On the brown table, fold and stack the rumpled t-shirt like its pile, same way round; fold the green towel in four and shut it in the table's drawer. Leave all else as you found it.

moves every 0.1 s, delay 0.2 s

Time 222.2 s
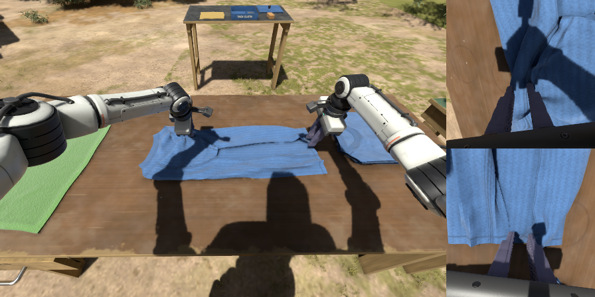C549 R586630376499598520499480598024e593567287 L468628388500589546501546411024e426547299 E500549

R499464500500505502500 L494463498498493498500e493477500
R499470498500509504500 L491469495496487495500
R498473495500511504500 L487472491495484494500
R496473492499511504500 L484474486495484494500
R495474490500510505500 L480476482495485494500
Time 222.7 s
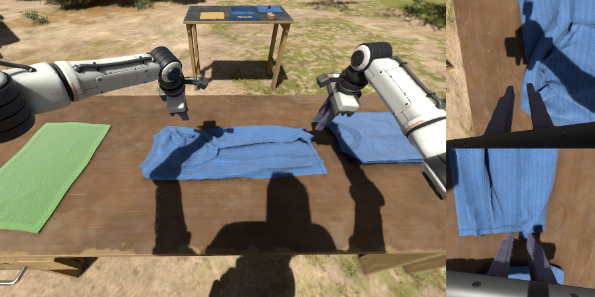C549 R586611375498598522511479597024e596562288 L464609386498591542519542411024e421536299 E500549

R495476488500510505500 L475477480495484494500
R495479485500511504500 L472479477495484494500
R494481483500511504500 L470482474495485494500
R493483482499510504500 L468486472496486494500e467489482
R492486482499509504500 L468489471496486494500
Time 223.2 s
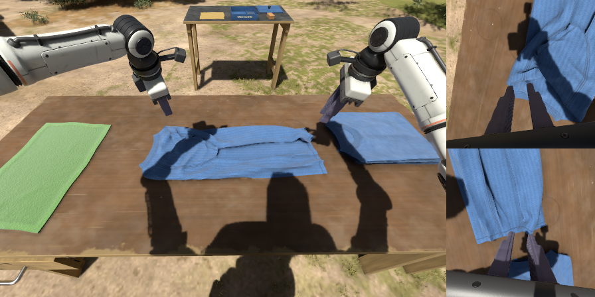C549 R583598368494597523533480592024e601562285 L450596374497594534549531418024e406530293 E500549

R492489481500508504500e513502490 L467492471495487495500
R493491481500508504500e517498488 L467494472495488496500
R495495483499507503500e513498490 L473497476497490496500
R495498488499504502500e509498493 L481499483498493497500
R497499494 L491500492
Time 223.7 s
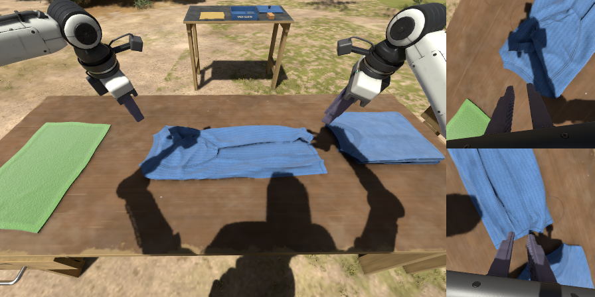C549 R579592358491597524549483585024e608563280 L432592358499596527570520432024e389527281 E500549

R500500499 L498500498
R501500500500500501500
R500500500
hold
B500500499
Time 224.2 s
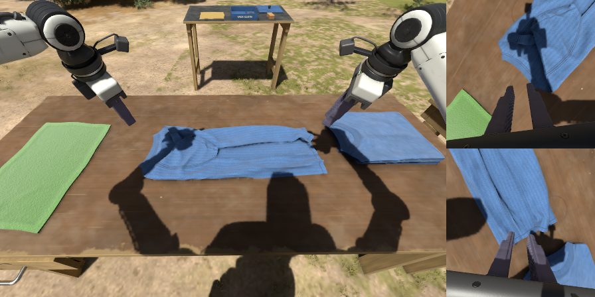C549 R578592357490596524550484585024e609563279 L431592357500597526571518432024e387527279 E500549

B500500494
B500500484
B500500471
R502500500 L501500501 B500500460
L502500501 B500500450
B500500442
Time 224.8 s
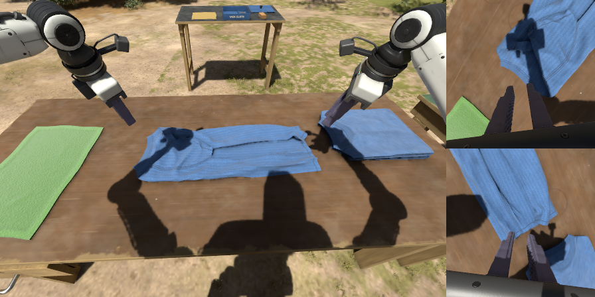C549 R578592357490597524550484585024e609563279 L431592357500597526571518432024e387527279 E500549

R501500499 B500500435
B500500429
L501500500 B500500426
B500500424
B500500425
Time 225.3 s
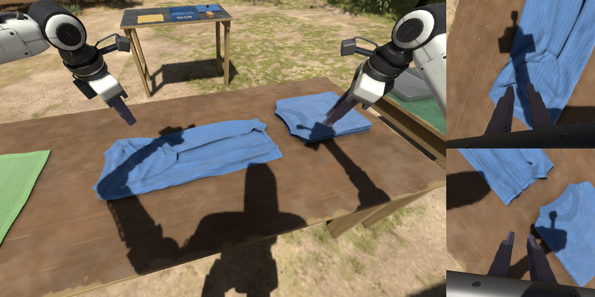C549 R579592356490596524550484585024e610563278 L431592357499597526571518432024e387527279 E500549

B500500427
B500500431
B500500436
B500500444
B500500453
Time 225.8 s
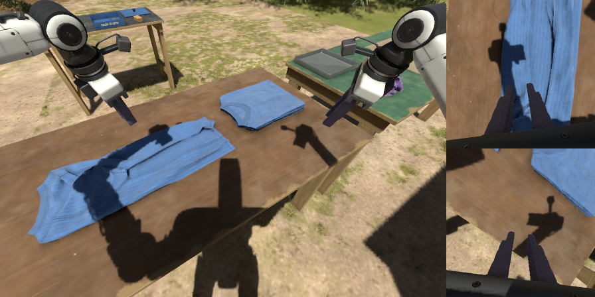C549 R579592356490596524550484585024e611563276 L431592357499597526571518432024e389527282 E500549

R499500500 L499500500 B500500463
B500500474
R499500501 L498500499 B500500486
R498500501 B504500496
B515500500
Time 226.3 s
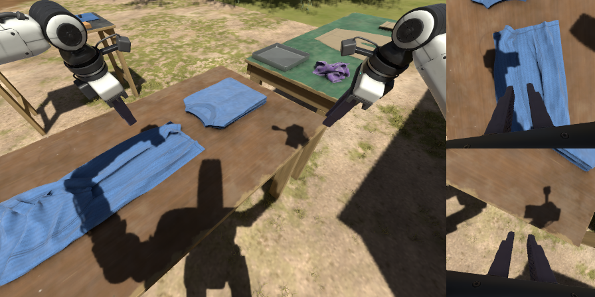C549 R578592357490596524550484585024e609563279 L431592357499597526571519432024e387527279 E500549

B530500500
L500502503 B539500500
B537500500
B525500499
hold
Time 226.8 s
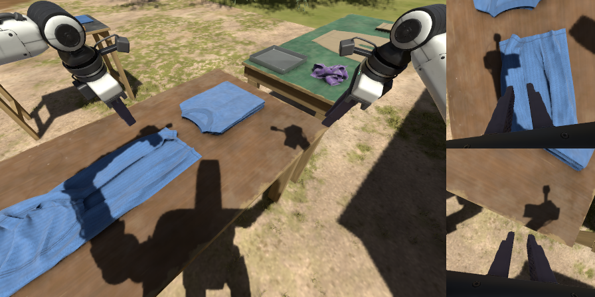C549 R578592356490597524550484585024e609563280 L431592357499597526571519432024e387527280 E500549

hold
hold
hold
hold
hold
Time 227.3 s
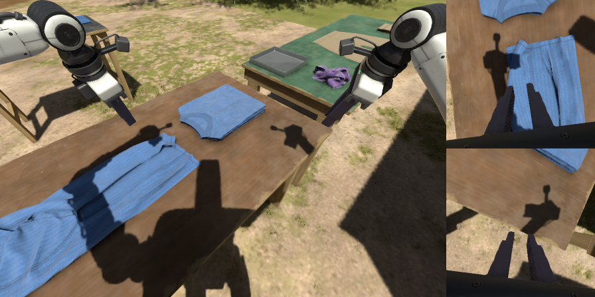C549 R578592357490596524550484585024e609563279 L431592357499597526571519432024e387527279 E500549

hold
R489500499500500501528e500498501 L499500504501497499532
R476501498500501502500e498496504 L499501508502494499500
R464502496499501503500e492501506 L498502512503491498500
R454503494499501504500 L498503516504488498500
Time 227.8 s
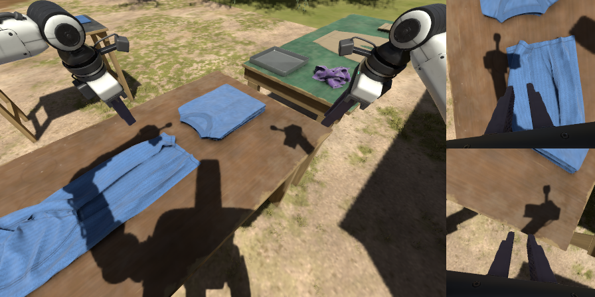C549 R573592356489596524551484585037e609562279 L430592359499596527575519436024e387527279 E500549

R450505495499502505500 L499505518505487498500
R450507496499502505500 L499507517505486497500
R450509496499501505500 L500508517505486497500
R450509496499501505500 L501509517505487498500
R451511496499502505500 L502512516505486498500
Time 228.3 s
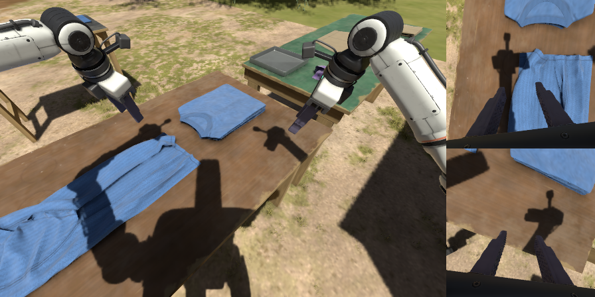C549 R547595354482596523554490584052e598567285 L430595368496594535589519458056e390529282 E500549

R451512497499502505500 L503513516506486497500
R451514498500502505500 L503513515506486497500
R451514498500502505500 L505514514505486497500
R452515499499501505500 L506516513505485497500
R453516499499501505500 L508517512505485497500e514507510
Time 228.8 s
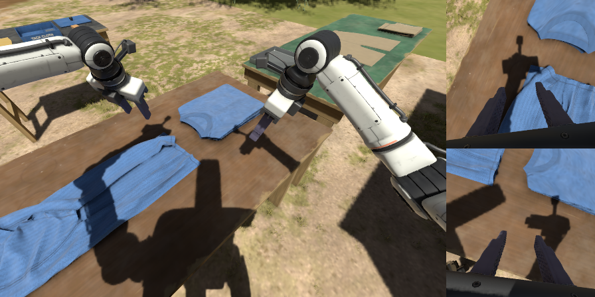C549 R522602352475594523558496582052e584573289 L431601376491591541597518483056e396533287 E500549

R453518499500502505500 L509518512505486498500e515506510
R454520500500502505500 L509520511505487498500
R457524501499501505500 L510524511505488498500
R458527502499501504500 L510527511504488498500
R460530503500502504500 L511529510504489498500
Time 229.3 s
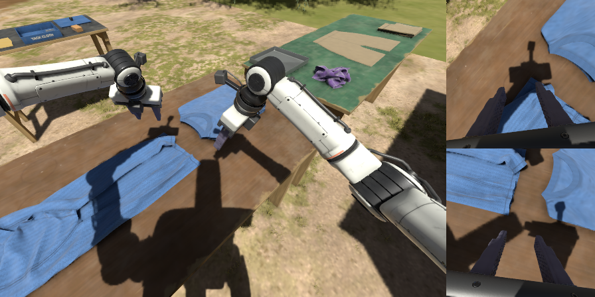C549 R493613352466592521560504580052e568577289 L436613383483587546598513513056e405539293 E500549

R463530502500502504500 L511530509505489498500
R471525502500501503500 L509525507504491498500
R480518502501500502500 L507518506502494498500
R490509501501500502500 L504509503501497499500
hold
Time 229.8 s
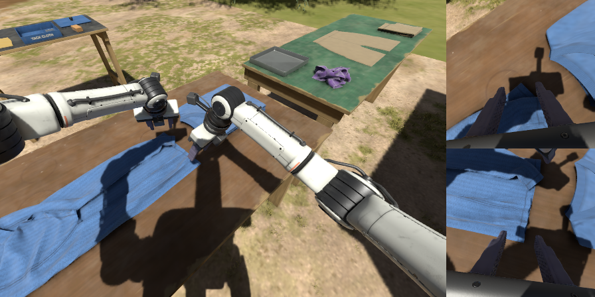C549 R476628353462590521562507579052e555580287 L442628388477585548594507532056e416549296 E500549

hold
R500500500
hold
hold
R497509502 L500508504
R494518503 L501518507e513508502
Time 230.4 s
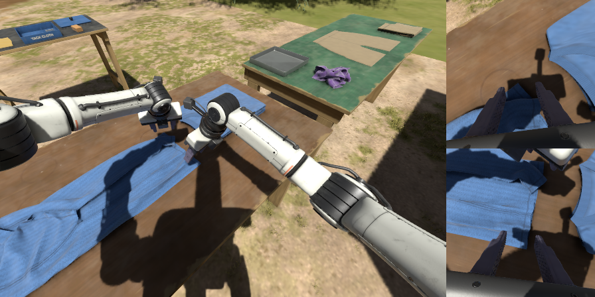C549 R475628353461589522562508578052e555581287 L442628388477585548594507533056e417549296 E500549

R493522504 L501522508e516510503
R494520504500501500500 L501519508
R496512502 L501512505
hold
hold
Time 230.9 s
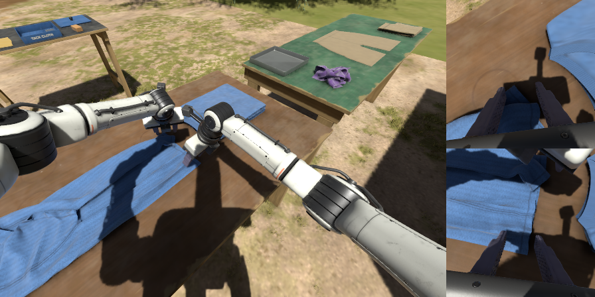C549 R472638355461590522562508578052e550581286 L442637392477585548594507533056e424554297 E500549

hold
hold
R500501500 L499501500
R499502501 L499502501
R499503501 L499502502
R499503501 L500502502
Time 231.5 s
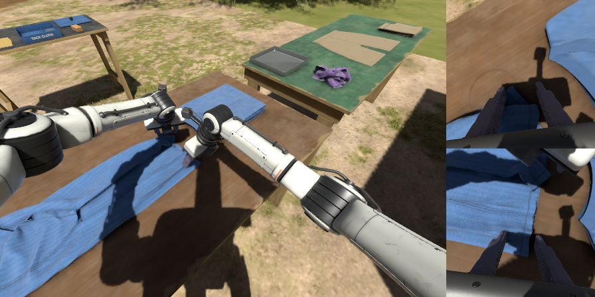C549 R472638355461590522562508578052e550582286 L442638392477585548594507532056e424554297 E500549

R499503500 L499503501
R498502500 L499503501
R499502501 L499502501
R499503501 L500502501
R499503501 L500502501
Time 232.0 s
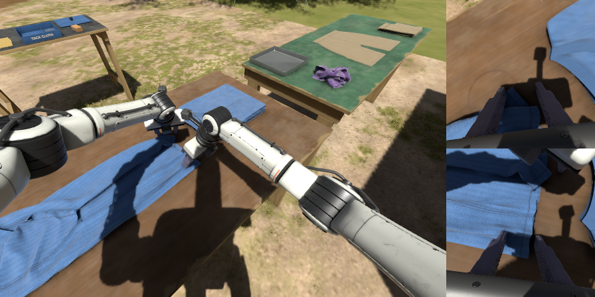C549 R471639355461589522562508578052e549581286 L442639393477585548594507532056e425555297 E500549

R499502501 L500502501
L500502501
hold
hold
L501497498
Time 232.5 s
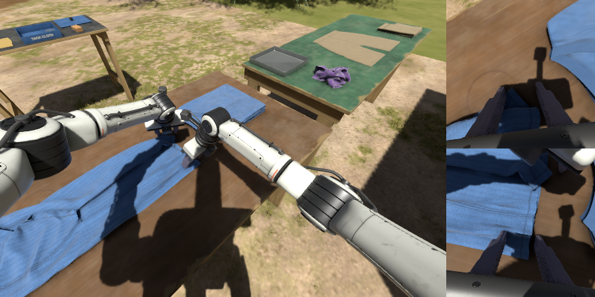C549 R471640355461590522562508578052e548581286 L442640393477585548594507533056e426556298 E500549

L502493495
L502494492
L503498490
L504502491
L503505492
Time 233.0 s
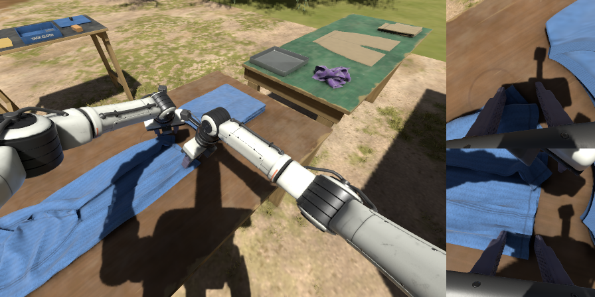C549 R471640355462590522562508578052e548581286 L443638390477585548594507532056e422554297 E500549

L503505495500500500500
hold
hold
hold
hold
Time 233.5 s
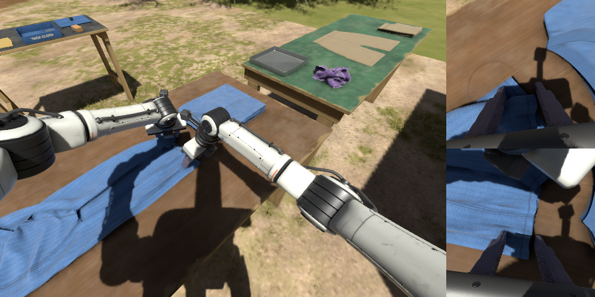C549 R471640355462590522562508578052e548581286 L444639387477584548594507532056e421554297 E500549

R499502501 L500501501
L499502502
L499503502
hold
L500502501
L499502501
R499503501 L499502501
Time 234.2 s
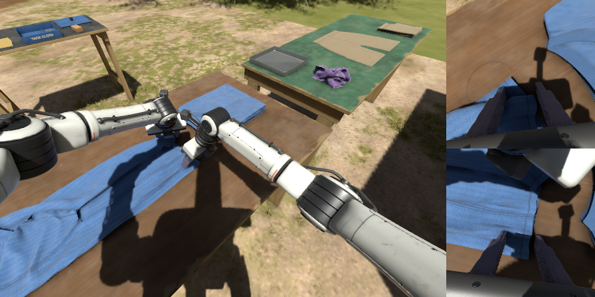C549 R471640356462590522563508578052e548581286 L444640388477584548594507533056e422555297 E500549

L499503501
hold
R499502501
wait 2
R499502501500499500460 L500503501500500500460
R499502501500499500460 L500503501500500500460
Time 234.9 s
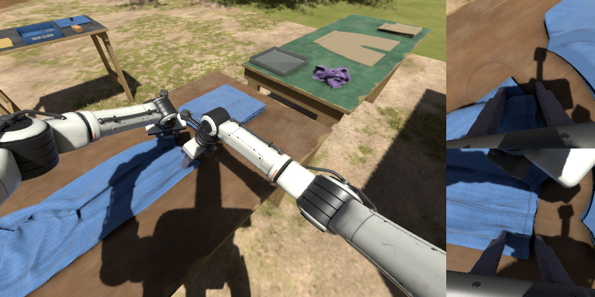C549 R471640356462590522563508578052e548581286 L444640388477584548594507533056e422555297 E500549

R499502501500500501460 L500503501500500500460
hold
R500502500499500500490 L501503500500500500490
R500502500500500500492 L501504499500500500491
R500503501500500500490 L500504500500500499492
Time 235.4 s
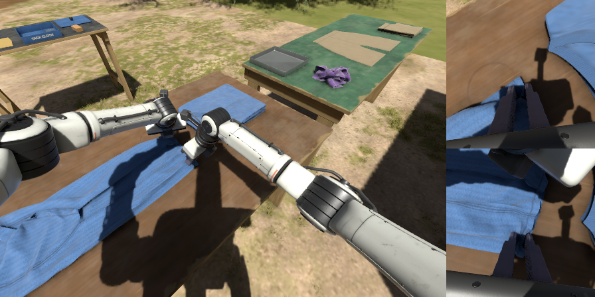C549 R470640356461590522562508578028e548581286 L443640389476584549594508533016e422555297 E500549

R500503501500500500490 L499504500499500499490
R499503500499500500490 L500504500499500499492
R500504500499500500495
R500504500500500500494 L501505499
R501504500500500499500 L499505499500500500491
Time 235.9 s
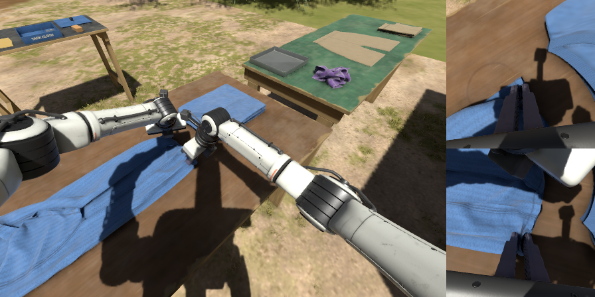C549 R470640356460589522562508578005e547581286 L444640389477584549594507533019e422555297 E500549

L499505500499500500491
L500505500499500500495
hold
R501505500 L499506500
hold
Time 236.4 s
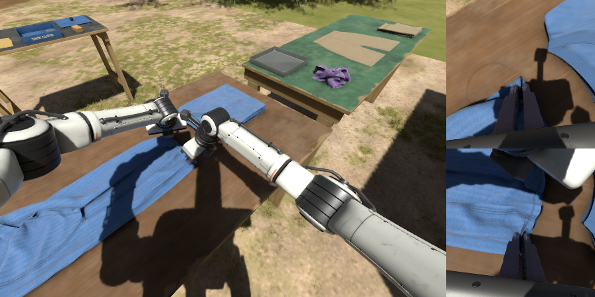C549 R470640356461589522562508578006e547581286 L443640389476584549594508533006e422556297 E500549

L499506499
R501505500499500499490
hold
hold
R501504500
hold
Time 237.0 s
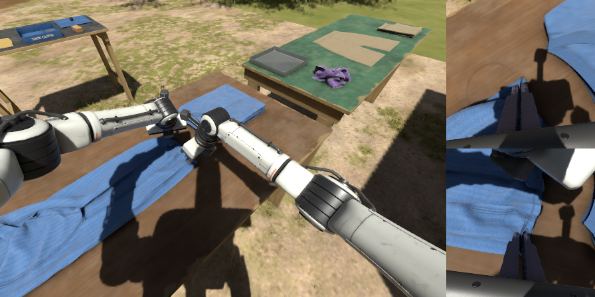C549 R470640356461589522562508578004e547581286 L444640389476584549594507533004e422556297 E500549

hold
R501505500
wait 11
R501505500500500500500e503498502
Re508493506
Re510488511
Re509486511
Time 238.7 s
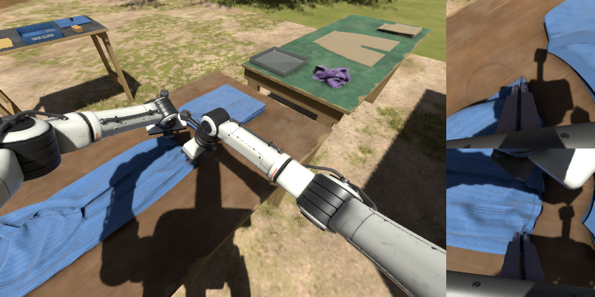C549 R470641356461589522562508578004e549580288 L443640389476584549594507533004e422556297 E500549

Re508486510
Re506484511
Re505483510
Re503483509
R501504500e503483508
